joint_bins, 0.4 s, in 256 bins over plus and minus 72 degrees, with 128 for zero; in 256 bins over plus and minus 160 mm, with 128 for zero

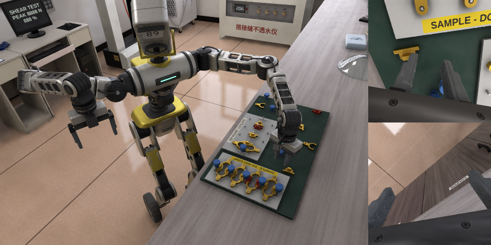R joints 12 115 13 117 -56 100 -149, 292 -362 297, 0 0 -100, 0 100 0, 110. L joints 94 34 -105 65 -81 80 -53, 562 249 65, -1 0 -100, -99 -12 1, 35. Torso joints 360. Base. Camera 1043 -392 881, -70 34 -63, 49 87 -8

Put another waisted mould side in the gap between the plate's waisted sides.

128 128 128 128 128 128 128 255 124 118 129 103 130 129 150 82 128 128 128 128
